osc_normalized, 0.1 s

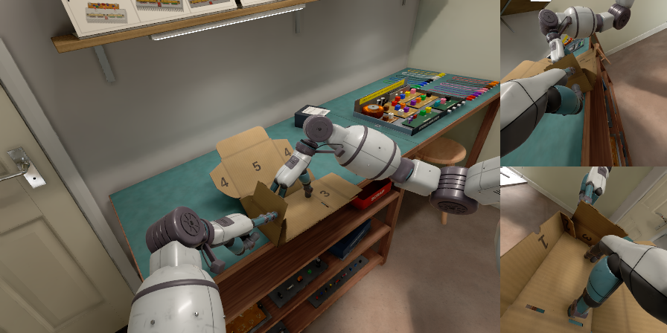R 676 64 821, 1 3 -100, 8 100 3, 119, tips 22 -12 151, 30 130 154, 6 130 154. L 585 304 845, 3 -13 -99, -30 94 -14, 0, tips 35 -100 109, 39 -182 114, 8 -50 80. Base. Camera 159 499 1431, 72 -42 -56, -57 -82 -11

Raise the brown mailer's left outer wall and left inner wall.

[0.000, 0.000, 0.000, 0.000, 0.000, 0.000, -0.79, 0.000, 0.000, 0.000, 0.000, 0.000, 0.000, 0.000, 0.000, 0.000, 0.003, 0.128, -0.025, -0.018, -0.007, 0.005, 1.00, 0.000, 0.000, 0.000, 0.000, 0.000, 0.000, 0.000, 0.000, 0.000, 0.000, 0.000, 0.000]
